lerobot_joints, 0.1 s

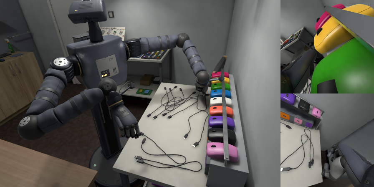R joints 66 43 -65 126 -136 96 -109, 493 -137 161, 0 0 -100, 100 -1 0, 12, tips 17 27 106, 18 66 108, 6 43 74, -10 40 66, -21 39 59. L joints 95 65 -122 95 -109 97 -18, 431 508 35, 6 9 -99, 60 -80 -3, 0, tips 14 -36 106, 19 -49 109, 7 -44 67, -10 -42 60, -21 -40 54. Torso joints 688. Base. Camera 947 -410 672, -69 51 -51, 63 77 -8
{"right_j1.pos": 65.8, "right_j2.pos": 43.1, "right_j3.pos": -65.1, "right_j4.pos": 125.7, "right_j5.pos": -136.3, "right_j6.pos": 95.9, "right_j7.pos": -109.3, "right_grip.pos": 13, "right_thumb_x.pos": 17.1, "right_thumb_y.pos": 27.4, "right_thumb_z.pos": 106.2, "right_index_x.pos": 17.7, "right_index_y.pos": 66.3, "right_index_z.pos": 108.2, "right_middle_x.pos": 6.0, "right_middle_y.pos": 43.4, "right_middle_z.pos": 74.3, "right_ring_x.pos": -10.1, "right_ring_y.pos": 40.3, "right_ring_z.pos": 66.2, "right_little_x.pos": -21.0, "right_little_y.pos": 38.8, "right_little_z.pos": 59.3, "left_j1.pos": 94.6, "left_j2.pos": 65.1, "left_j3.pos": -122.5, "left_j4.pos": 95.2, "left_j5.pos": -109.5, "left_j6.pos": 96.6, "left_j7.pos": -17.7, "left_grip.pos": 0, "left_thumb_x.pos": 14.2, "left_thumb_y.pos": -36.3, "left_thumb_z.pos": 106.4, "left_index_x.pos": 19.3, "left_index_y.pos": -49.4, "left_index_z.pos": 108.7, "left_middle_x.pos": 6.5, "left_middle_y.pos": -43.5, "left_middle_z.pos": 67.0, "left_ring_x.pos": -10.3, "left_ring_y.pos": -41.6, "left_ring_z.pos": 59.7, "left_little_x.pos": -21.3, "left_little_y.pos": -40.4, "left_little_z.pos": 54.3, "t1.pos": 688.0, "forward.pos": 0.0, "left.pos": 0.0, "turn_left.pos": 0.0}

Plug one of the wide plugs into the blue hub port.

{"right_j1.pos": 65.8, "right_j2.pos": 42.9, "right_j3.pos": -65.2, "right_j4.pos": 125.2, "right_j5.pos": -136.4, "right_j6.pos": 95.8, "right_j7.pos": -109.4, "right_grip.pos": 13, "right_thumb_x.pos": 17.1, "right_thumb_y.pos": 27.4, "right_thumb_z.pos": 106.2, "right_index_x.pos": 17.6, "right_index_y.pos": 66.3, "right_index_z.pos": 108.2, "right_middle_x.pos": 6.0, "right_middle_y.pos": 43.4, "right_middle_z.pos": 74.5, "right_ring_x.pos": -10.2, "right_ring_y.pos": 40.4, "right_ring_z.pos": 66.8, "right_little_x.pos": -20.7, "right_little_y.pos": 38.8, "right_little_z.pos": 59.4, "left_j1.pos": 94.5, "left_j2.pos": 64.3, "left_j3.pos": -122.2, "left_j4.pos": 93.3, "left_j5.pos": -109.3, "left_j6.pos": 96.1, "left_j7.pos": -18.7, "left_grip.pos": 0, "left_thumb_x.pos": 18.2, "left_thumb_y.pos": -41.8, "left_thumb_z.pos": 103.5, "left_index_x.pos": 21.3, "left_index_y.pos": -42.3, "left_index_z.pos": 103.6, "left_middle_x.pos": 6.5, "left_middle_y.pos": -43.6, "left_middle_z.pos": 68.7, "left_ring_x.pos": -10.4, "left_ring_y.pos": -40.7, "left_ring_z.pos": 61.3, "left_little_x.pos": -20.6, "left_little_y.pos": -40.4, "left_little_z.pos": 55.2, "t1.pos": 688.1, "forward.pos": 0.0, "left.pos": 0.0, "turn_left.pos": 0.0}
